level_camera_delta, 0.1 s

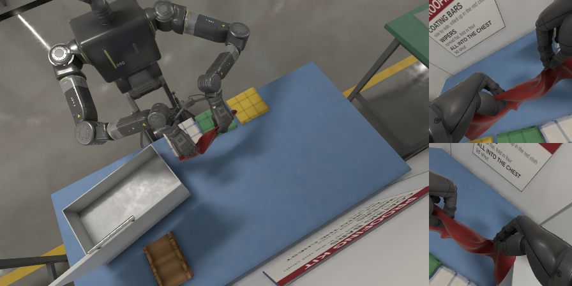R -150 942 363, 11 99 8, 61 0 -79, 0, tips 17 40 125, 23 51 126, 6 49 127, -10 43 56, -22 42 51. L -41 961 457, -12 99 -8, -59 0 81, 0, tips 17 -37 125, 24 -51 126, 7 -49 126, -10 -43 56, -22 -42 51. Base. Camera 2019, -6 92 38, 100 6 0

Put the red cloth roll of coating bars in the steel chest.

R500500500t503537481i496483492m498482489r500500500l501500501 L500498500500500500500t503464482i494518491m497517490r500500500l500500500 B501495500
